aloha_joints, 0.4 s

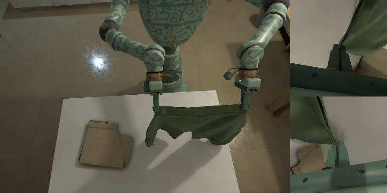R joints 88 20 -73 73 71 -87 -14, 689 -125 507, 73 1 -69, 69 0 73, 3. L joints 107 34 -105 77 84 -62 -19, 691 229 507, 73 0 -68, -68 0 -73, 3. Torso joints 479. Base. Camera 1002 -146 1246, -45 -3 -89, 2 100 -4
[1.863, 0.596, -1.836, 1.336, 1.460, -1.089, -0.337, 0.03, 1.533, 0.357, -1.268, 1.267, 1.237, -1.514, -0.237, 0.03, 0.479, 0.000, 0.000, 0.000]

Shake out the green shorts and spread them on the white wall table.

[1.869, 0.542, -1.802, 1.214, 1.505, -1.086, -0.428, 0.00, 1.574, 0.305, -1.247, 1.142, 1.227, -1.470, -0.324, 0.00, 0.479, 0.000, 0.000, 0.000]
